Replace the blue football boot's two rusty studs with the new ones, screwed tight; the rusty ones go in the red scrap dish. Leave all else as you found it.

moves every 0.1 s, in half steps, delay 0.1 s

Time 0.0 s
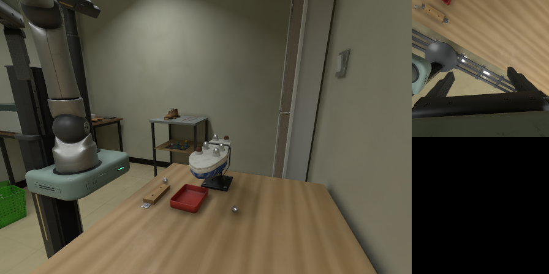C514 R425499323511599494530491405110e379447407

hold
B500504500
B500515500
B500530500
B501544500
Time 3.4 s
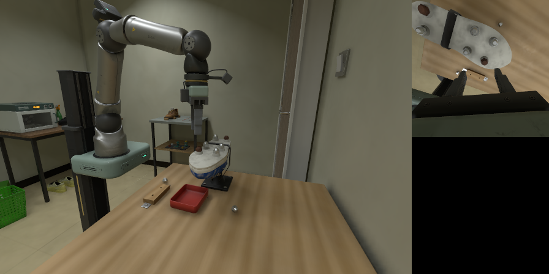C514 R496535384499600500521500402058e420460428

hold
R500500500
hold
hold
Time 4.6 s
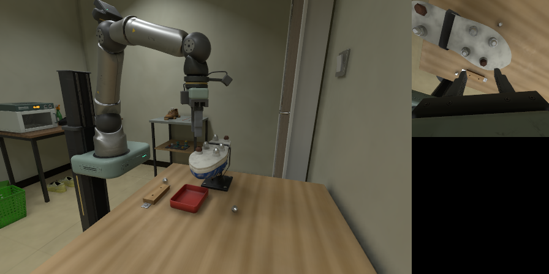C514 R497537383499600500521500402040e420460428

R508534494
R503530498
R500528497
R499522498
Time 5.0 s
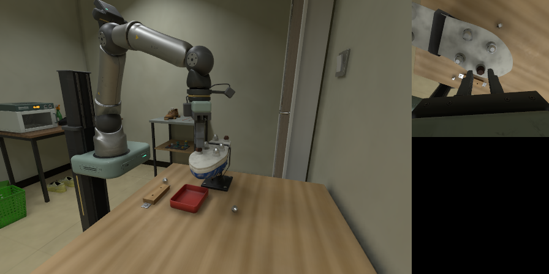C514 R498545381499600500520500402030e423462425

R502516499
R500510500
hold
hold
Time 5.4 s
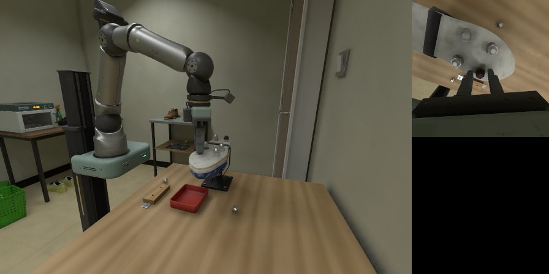C514 R498548381499600500520500402030e424463425

R500498500500500500471
hold
hold
hold
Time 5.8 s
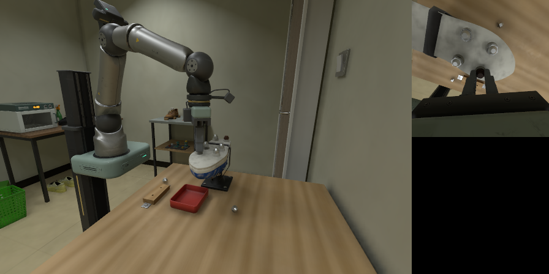C514 R498548381499600500520500402016e424463425

R500500500500494500500
R502500499500458500500
R500500500500418500500e486506480
R500500500502400499500
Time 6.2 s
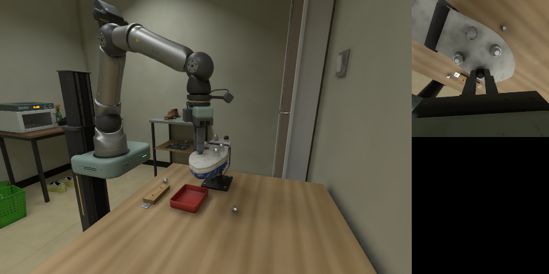C514 R498548381499600500541500409016e423463424

R500500500502396499500
R500500500500398500500
R500500500500398500500
R500500500502398499500e486510473
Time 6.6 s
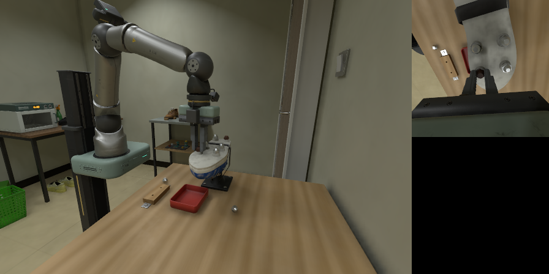C514 R498548381500600500593500464016e420465420

R500500500502398499500
R500500500500400500500
R500500500500398500500e488512472
R500500500501398502500
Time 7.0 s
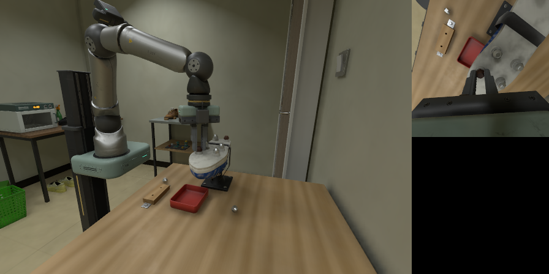C514 R498548381500600499592500539016e417466415

R500500500500398500500
R500500500500398500500e486516473
R500500500501398502500
R500500500501398502500
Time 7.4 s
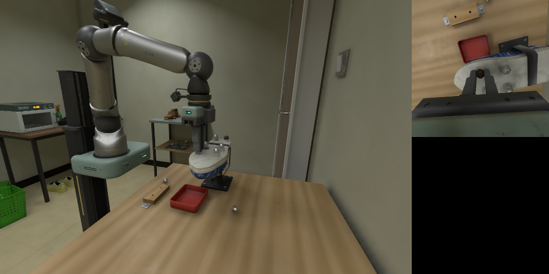C514 R498548381500600500537500593016e414469409

R500500500500398500500e486520470
R499500498500398500500
R499500498500400500500
R499500498500400500500
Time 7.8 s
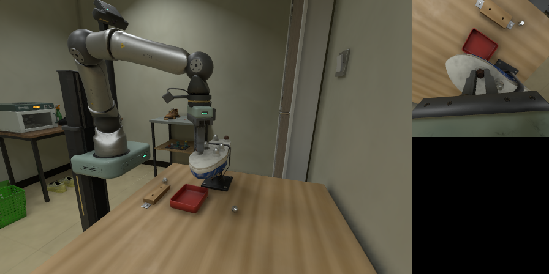C514 R498548381500600500461500592016e412474403

R499500498500398500500e491528470
R499500498500398500500
R499500498500398500500
R499500498500398500500e494528475
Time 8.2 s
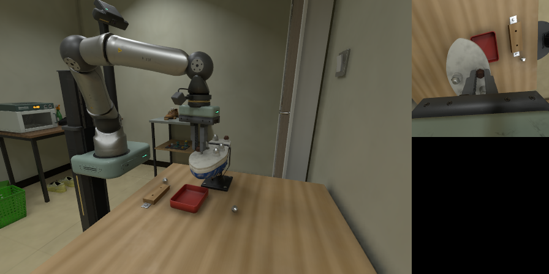C514 R498548381500600500408500539016e410479397

R499500498500402500500
R499500498500416500500
R499500498500434500500e497520482
R499500498500464500500
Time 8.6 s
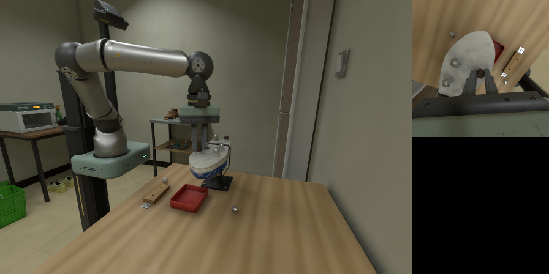C514 R498548381500600500404500472016e409485392

hold
hold
R499500498500504500511
R499500498500516500500
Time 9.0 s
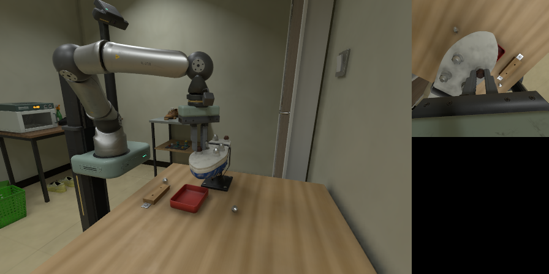C514 R498548381500600500407500462016e408486390

R500500500500552500500
R501500502500588500500e505476521
R501500502500606500500
R500500500500608500500
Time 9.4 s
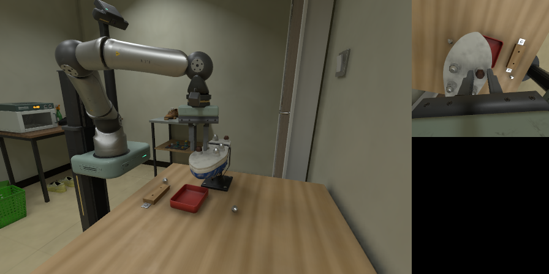C514 R498548381500600500400500509027e409483393

R501500502498608501500e510472528
R500500500500608500500
R500500500500608500500
R500500500500608500500e511476529
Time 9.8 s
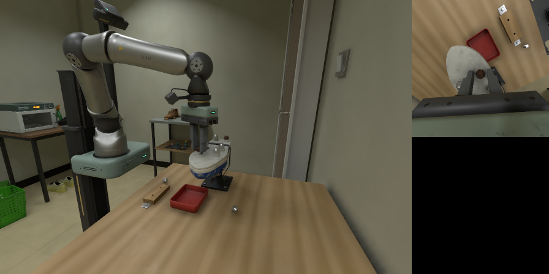C514 R498548381500600500439500579027e410477399

R500500500500608500500
R499500498500608500500
R501498502500608500500e513482525
R500500500501608502500
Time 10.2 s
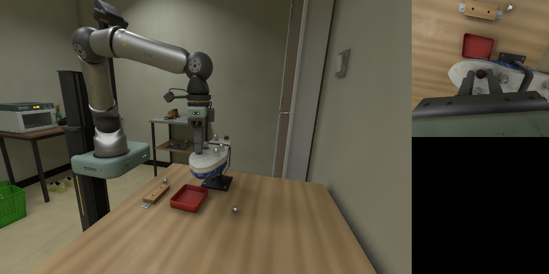C514 R498548381500600500517500599027e413471406

R499500498500608500500
R500500500500608500500
R498500501500608500500e512488524
R500500500500608500500
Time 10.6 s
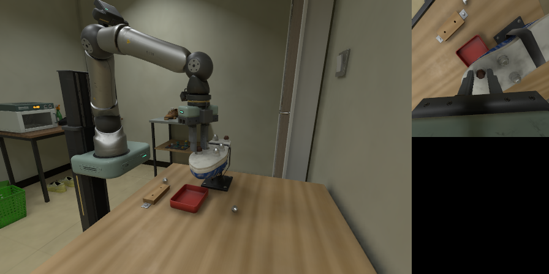C514 R498548381500600500584500554027e416468412

R500500500500608500500
R501500502500608500500
R500500500500608500500e511492519
R500500500500608500500
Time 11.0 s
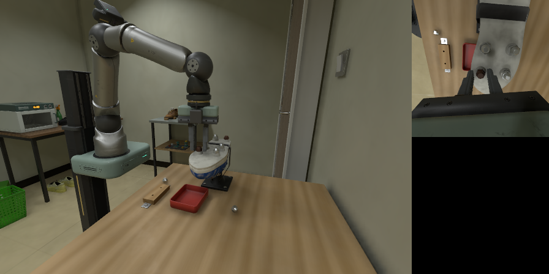C514 R498548381500600500597500475027e419465418

R500500500500608500500
R501500502500608500500
R500500500498608501500e512496516
R499500498498604501500
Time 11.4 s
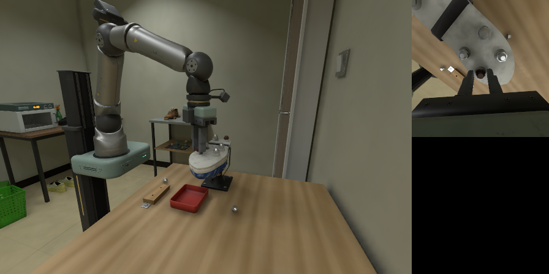C514 R498548381500600500547500412027e422463423

R499500498500588500500
R501500502500568500500
R500500500500540500500
hold
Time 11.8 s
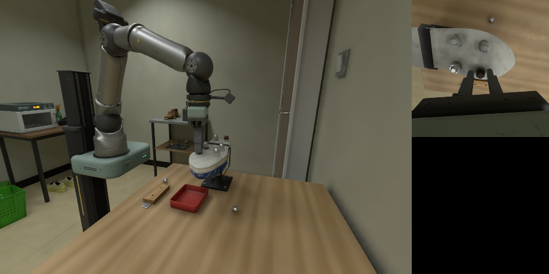C514 R498548381500600500489500401027e424463426

R500500500
R501500502500498500473
R500500500
R500500500500500500500
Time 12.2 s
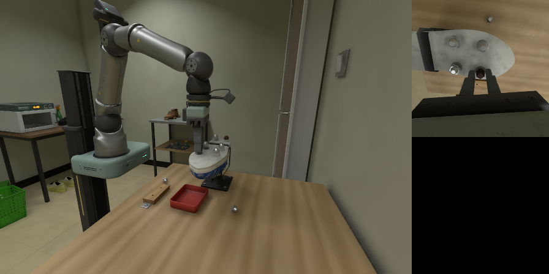C514 R498548381500600500487500401016e424463426

hold
R500500500500492500500
R500500500500454500500
R500500500500414500500
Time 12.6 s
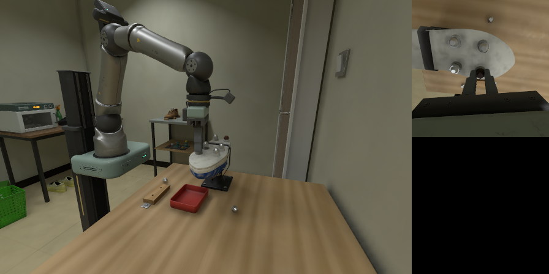C514 R498548381500600500494500400016e424463426

R500500500500394500500e486506476
R500500500500390500500
R500500500502392499500
R500500500500392500500
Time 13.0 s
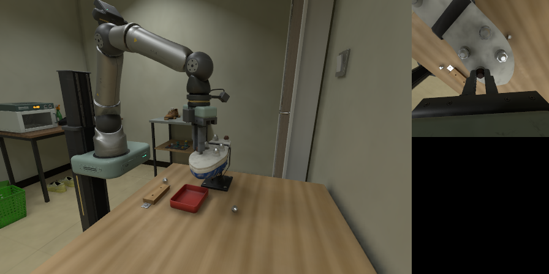C514 R498548381500600500567500426016e422464422

R500500500500392500500e486508476
R500500500502392499500
R500500500502390499500
R500500500500390500500e486512473
